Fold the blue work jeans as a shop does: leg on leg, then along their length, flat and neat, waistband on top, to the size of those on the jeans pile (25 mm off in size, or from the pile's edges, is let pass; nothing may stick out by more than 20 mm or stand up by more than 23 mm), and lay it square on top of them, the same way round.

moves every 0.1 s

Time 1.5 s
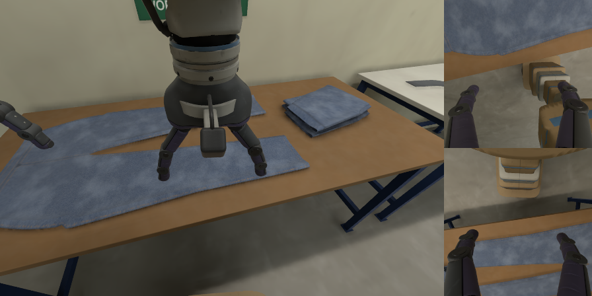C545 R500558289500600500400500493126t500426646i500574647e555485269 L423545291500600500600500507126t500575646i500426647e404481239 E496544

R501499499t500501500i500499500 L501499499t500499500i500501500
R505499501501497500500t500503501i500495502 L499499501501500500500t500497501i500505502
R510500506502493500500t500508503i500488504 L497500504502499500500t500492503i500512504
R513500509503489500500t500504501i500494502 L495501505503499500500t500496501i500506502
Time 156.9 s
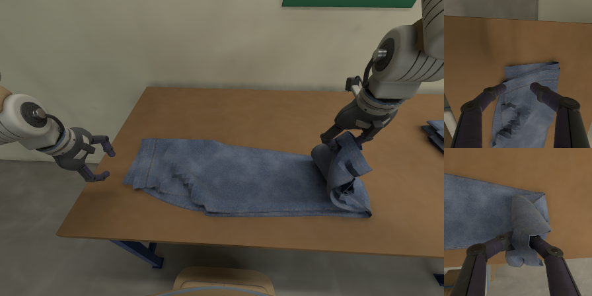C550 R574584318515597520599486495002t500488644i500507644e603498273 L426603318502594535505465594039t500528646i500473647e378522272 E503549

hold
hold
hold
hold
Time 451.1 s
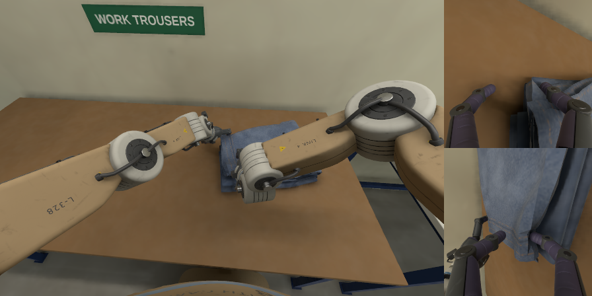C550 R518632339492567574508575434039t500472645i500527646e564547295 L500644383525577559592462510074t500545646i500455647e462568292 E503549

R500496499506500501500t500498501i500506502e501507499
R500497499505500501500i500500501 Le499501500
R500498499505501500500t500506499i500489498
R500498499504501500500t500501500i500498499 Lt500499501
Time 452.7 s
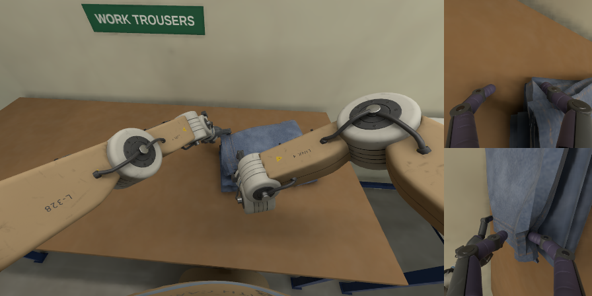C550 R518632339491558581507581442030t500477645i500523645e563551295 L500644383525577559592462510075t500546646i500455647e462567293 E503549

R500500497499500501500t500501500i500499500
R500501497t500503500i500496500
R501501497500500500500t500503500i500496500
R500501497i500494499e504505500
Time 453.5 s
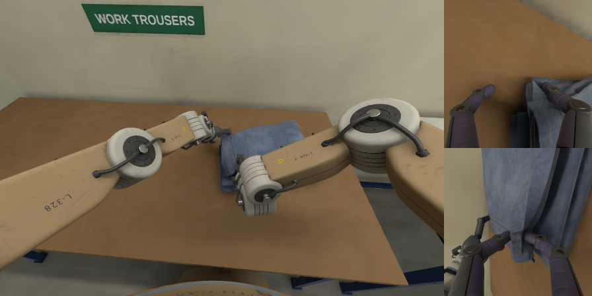C550 R518634337491559580506581441017t500483645i500516646e564554295 L500644383525577559592462510075t500546646i500455647e462567293 E503549

R500501497t500515494i500478490
R500500497i500483493
Rt500510496i500486494 Lt500499500
hold
Rt500511496i500485494
hold
Ri500484493
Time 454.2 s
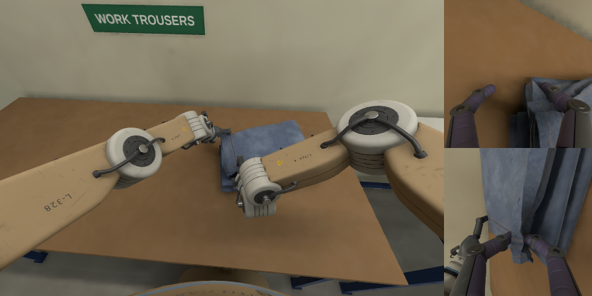C550 R518635337491559580506581441003t500489644i500508644e564554295 L500644383525577559592462510074t500546646i500455647e462567293 E503549

Rt500512495
Ri500483492
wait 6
R499498498
R498498498
R497498497
R497498497
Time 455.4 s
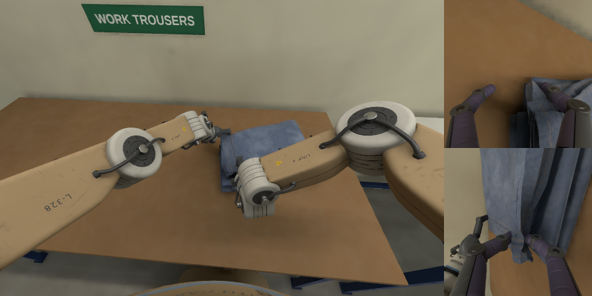C550 R518634336491559580506581441003t500489644i500508644e564555294 L500644383525577559592462510074t500546646i500455647e462567293 E503549

R496498497t500513495 Lt500500499
R495498497
R495498496
R496498496t500513494i500482491
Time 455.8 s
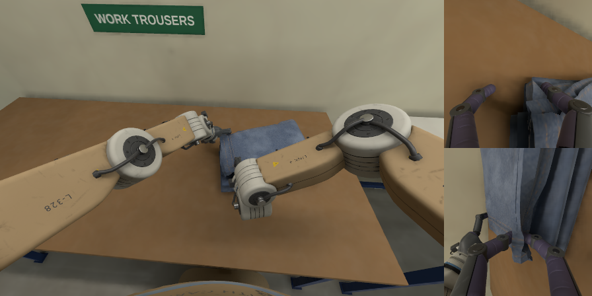C550 R516634336491559580506581441003t500490645i500509644e562555294 L500644383525577559592462510075t500546645i500455647e462567293 E503549

R497498497i500481491
R497497497 Lt500499501
hold
hold
hold
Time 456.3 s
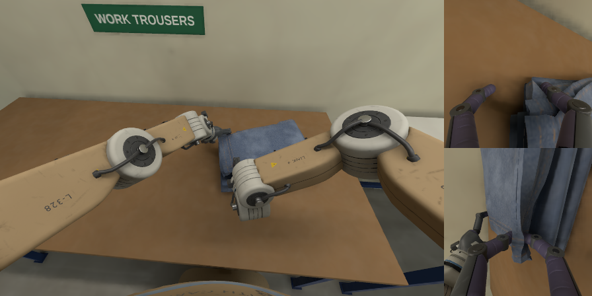C550 R515634335491559580506581441003t500489645i500509644e562556294 L500644383525577559592462510075t500546646i500455647e462567293 E503549

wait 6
L500496496
L499493497
L498491498500500500500e495492504
L496487497e490491507
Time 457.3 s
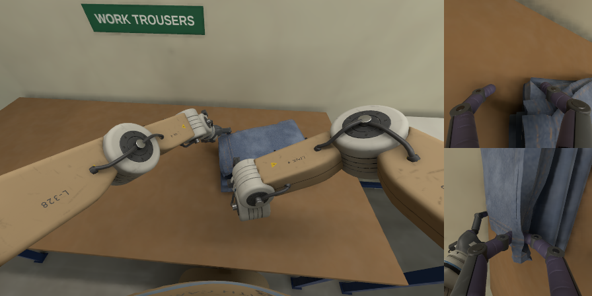C550 R515634335491559580506581441003t500489645i500509644e562556294 L500642383525577559592462510074t500545646i500455647e461565294 E503549

R499499498 L496484495e482488511
R497499498 L495482494t500501500e478485513
R496498497 L495482495
R497498497 L496486495
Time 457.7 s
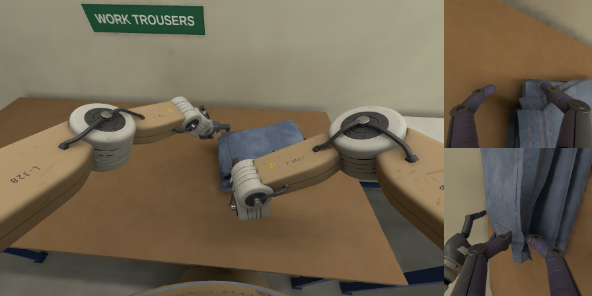C550 R514634335491559580506581441003t500489645i500509644e561556293 L498636383525577559592463510074t500546646i500455647e451558299 E503549

R497498497 L497489495
R496498497 L497492496
R496498496
R496499496e500504499
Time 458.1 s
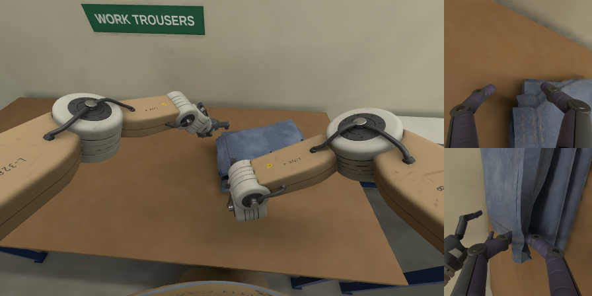C550 R513634335491559580506581441003t500489645i500509644e560557293 L497633382525577559592462510075t500546646i500455647e448555301 E503549

R497499497e503505499
R498498498e503503500
Re502502499
R499498497
